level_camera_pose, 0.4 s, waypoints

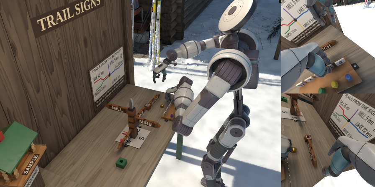R 130 1191 1979, 0 100 -1, -97 -1 -25, 34, tips 21 21 153, 21 95 155, 9 55 93. L 229 1294 1813, 0 100 -1, 90 0 -43, 0, tips 21 -46 153, 29 -66 155, 6 -68 154. Base. Camera 1347, -2 56 83, 100 3 0
R532798745500600499403499475034t500500500i500500500m500500500 L557823703500600499590500457000t500500500i500500500m500500500 B500500500

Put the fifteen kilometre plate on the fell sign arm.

R532798745500600499403499475033t499500500 L546789706500600499590500457000t503473489i499519492m500508496
